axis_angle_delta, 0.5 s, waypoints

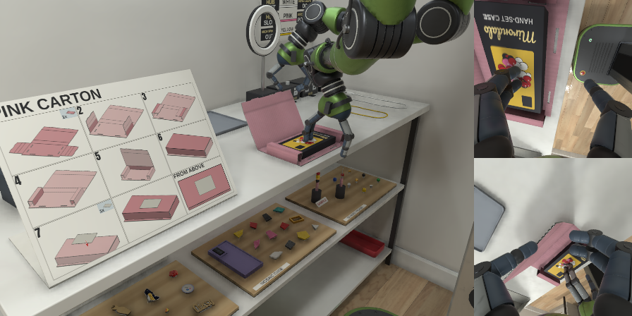R 544 -189 128, 2 0 -100, -75 -66 -1, 43, tips 0 -30 128, 12 30 130, -12 30 130. L 345 -83 31, 15 -1 -99, -99 5 -15, 99, tips 0 59 145, 12 -57 147, -12 -58 147. Base. Camera -122 840 429, 60 -69 -40, -76 -65 0

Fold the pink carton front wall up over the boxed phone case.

right position: -7.9 0.3 0.6; rotation: -0.14 0.17 0.98 4.0; gripper: 3.9; thumb: 0.0 0.4 0.1; index: 0.0 0.0 0.0; middle: 0.0 0.0 0.0
left position: -0.1 0.2 -0.8; rotation: 0.18 0.98 -0.04 2.6; gripper: 9.8; thumb: 0.0 0.0 0.0; index: 0.0 0.1 0.0; middle: 0.0 0.3 0.0
base: 0.0 0.0 0.0
